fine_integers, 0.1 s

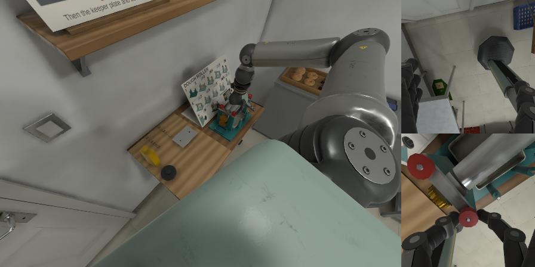R 434 -502 173, -1 -1 -100, -32 -95 1, 21, tips 0 -20 145, 23 102 130, 0 19 150, -23 104 128. L 294 468 577, 0 -2 -100, 0 -100 2, 126, tips 0 76 145, 23 -74 147, 0 -74 147, -23 -74 147. Base. Head -36 56. Camera 110 -42 766, 45 -32 -83, -59 -81 0
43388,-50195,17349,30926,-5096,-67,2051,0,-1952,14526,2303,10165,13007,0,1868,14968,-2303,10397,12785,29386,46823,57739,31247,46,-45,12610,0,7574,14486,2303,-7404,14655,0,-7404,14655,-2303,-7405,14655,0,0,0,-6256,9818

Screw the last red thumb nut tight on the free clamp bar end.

43399,-50204,17268,28962,-11912,13,415,0,-1012,14225,2303,10432,12739,0,503,14576,-2303,10404,12778,29391,46826,57740,31258,47,-49,12610,0,7574,14486,2303,-7404,14655,0,-7404,14655,-2303,-7405,14655,-7,-1,-1,-6230,9813
